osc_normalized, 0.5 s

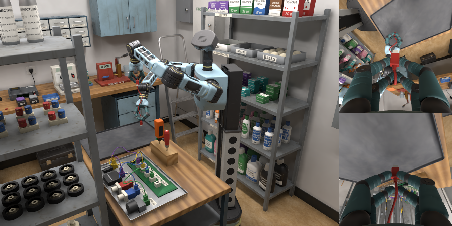R 489 -5 119, 15 57 -81, -97 26 1, 8, tips 18 -14 128, 19 9 126, -19 9 126, -19 -9 126. L 496 37 404, 0 -35 -94, 100 0 0, 10, tips 18 12 129, 19 -14 130, -19 -5 131, -19 4 131. Base. Camera 432 1649 884, -7 -91 -40, -100 9 -2

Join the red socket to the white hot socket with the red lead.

[0.014, 0.040, -0.019, -0.006, 0.017, 0.001, 0.45, 0.000, 0.000, 0.000, 0.000, 0.000, 0.000, 0.000, 0.000, 0.000, 0.000, 0.000, 0.000, 0.000, 0.002, 0.000, 0.000, 0.000, 0.000, 1.00, 0.000, 0.000, 0.000, 0.000, 0.000, 0.000, 0.000, 0.000, 0.000, 0.000, 0.000, 0.000, 0.000, 0.000, 0.000]
